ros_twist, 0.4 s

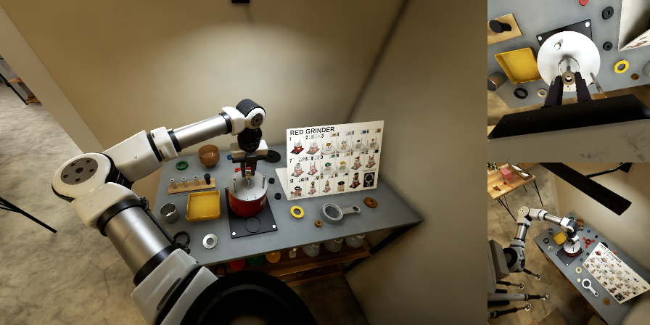R 671 17 185, -1 0 -100, 23 -97 0, 23. Base. Head 4 44. Camera 252 5 631, 72 5 -69, 6 -100 0

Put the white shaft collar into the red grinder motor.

twist: {linear: {x: 0.000, y: 0.000, z: -0.020}, angular: {x: 0.00, y: 0.00, z: 0.00}}
gripper: {position: 0.014}
cmd_vel: {linear: {x: 0.000, y: 0.000}, angular: {z: 0.000}}
head: {pan: 0.00, tilt: 0.00}
